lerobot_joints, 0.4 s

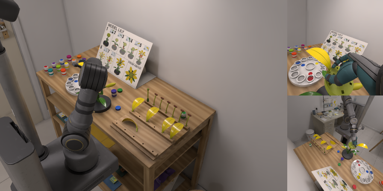R joints 42 20 91 127 92 -14 -66, 371 343 210, -6 51 -86, 96 27 9, 10, tips 20 22 104, 18 60 105, 5 29 64. Torso joints 593. Base. Camera -238 -669 1022, 54 55 -64, 71 -70 0
{"j1.pos": 41.9, "j2.pos": 20.2, "j3.pos": 91.4, "j4.pos": 126.5, "j5.pos": 92.1, "j6.pos": -14.1, "j7.pos": -66.1, "grip.pos": 12, "thumb_x.pos": 19.8, "thumb_y.pos": 22.3, "thumb_z.pos": 103.8, "index_x.pos": 17.5, "index_y.pos": 60.4, "index_z.pos": 105.0, "middle_x.pos": 4.7, "middle_y.pos": 28.7, "middle_z.pos": 64.1, "t1.pos": 593.0, "forward.pos": 0.0, "left.pos": 0.0, "turn_left.pos": 0.0}

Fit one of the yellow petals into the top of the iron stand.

{"j1.pos": 41.6, "j2.pos": 21.0, "j3.pos": 91.9, "j4.pos": 125.8, "j5.pos": 94.3, "j6.pos": -15.4, "j7.pos": -68.7, "grip.pos": 17, "thumb_x.pos": 16.3, "thumb_y.pos": 18.3, "thumb_z.pos": 105.3, "index_x.pos": 17.5, "index_y.pos": 60.6, "index_z.pos": 105.0, "middle_x.pos": 4.7, "middle_y.pos": 28.7, "middle_z.pos": 64.1, "t1.pos": 592.7, "forward.pos": 0.0, "left.pos": -0.2, "turn_left.pos": 0.0}
